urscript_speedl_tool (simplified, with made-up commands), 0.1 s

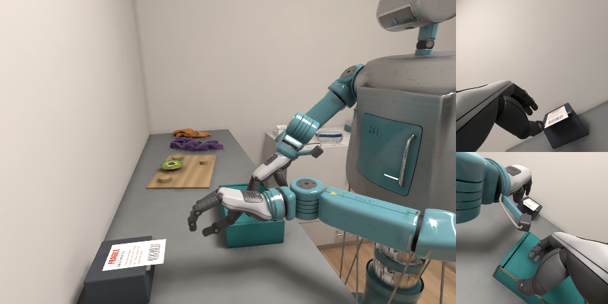R 100 359 614, 6 99 -16, -99 4 -13, 50, tips 15 14 125, 21 79 126, 4 79 126. L -62 311 455, -76 64 -4, 61 74 29, 24, tips 15 -27 124, 21 -66 125, 4 -66 125. Base. Camera 443, -1 32 95, 100 3 0

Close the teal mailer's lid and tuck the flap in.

right: speedl(in_tool([-0.041, 0.006, -0.108, 0.00, 0.00, 0.00]), a=5)
right: rq_move(120)
right: set_thumb([0.000, 0.000, 0.000])
right: set_index([0.000, 0.000, 0.000])
right: set_middle([0.000, 0.000, 0.000])
left: speedl(in_tool([0.038, -0.066, 0.095, -0.08, -0.36, 0.73]), a=5)
left: rq_move(191)
left: set_thumb([0.000, 0.000, 0.000])
left: set_index([0.000, 0.000, 0.000])
left: set_middle([0.000, 0.000, 0.000])
set_base([0.000, 0.000, 0.00])
